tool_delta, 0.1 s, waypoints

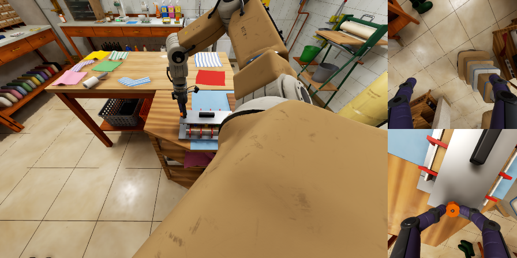R -57 465 491, 0 100 0, 34 0 -94, 20, tips 0 -18 145, 0 18 146. L -441 226 -211, 0 100 0, 50 0 87, 126, tips 0 75 146, 0 -74 147. Base. Head -60 50. Camera 566, 0 77 64, 100 0 0

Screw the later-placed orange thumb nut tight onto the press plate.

R501500500500500495486t500522489i500467482 L500500500500500500500 B500500500 E504500
